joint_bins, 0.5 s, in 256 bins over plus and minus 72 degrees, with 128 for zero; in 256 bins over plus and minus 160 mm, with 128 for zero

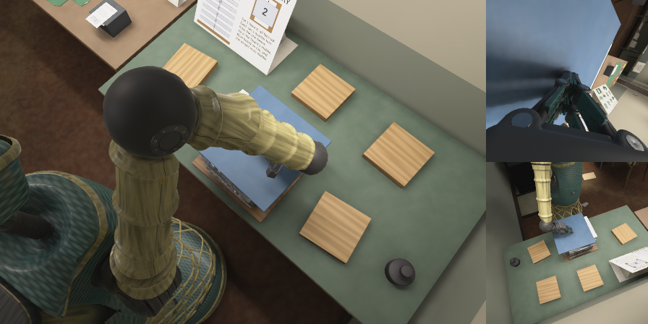R joints 157 0 -25 131 -116 64 118, 551 -243 216, 15 69 -70, 14 69 71, 0. Torso joints 617. Base. Camera 202 -473 1160, 26 24 -93, 53 -84 -7

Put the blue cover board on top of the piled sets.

127 127 132 128 130 126 128 1 128 128 128 128
